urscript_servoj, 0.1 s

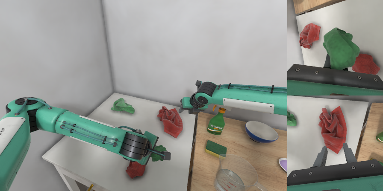R joints 103 27 -113 88 81 -48 55, 741 -81 948, 47 24 -85, 25 -96 -13, 44. L joints 83 36 -101 129 37 -72 -10, 522 55 886, 58 -24 -78, -72 31 -63, 10. Torso joints 590. Base. Head 12 32. Camera 143 19 1402, 83 18 -53, 21 -98 0
servoj([1.7995, 0.4786, -1.9682, 1.5411, 1.4150, -0.8304, 0.9645]) # right
rq_move(154) # right
servoj([1.4572, 0.6342, -1.7646, 2.2433, 0.6545, -1.2514, -0.1759]) # left
rq_move(231) # left
set_torso([0.590])
set_base([0.000, 0.000, 0.0000])
set_head([0.2101, 0.5587])

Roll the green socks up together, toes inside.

servoj([1.7541, 0.3950, -1.9558, 1.4070, 1.5662, -0.9451, 0.8046]) # right
servoj([1.4003, 0.6026, -1.7889, 2.2699, 0.5616, -1.2990, -0.1101]) # left
rq_move(236) # left
set_base([0.000, 0.000, -0.0002])
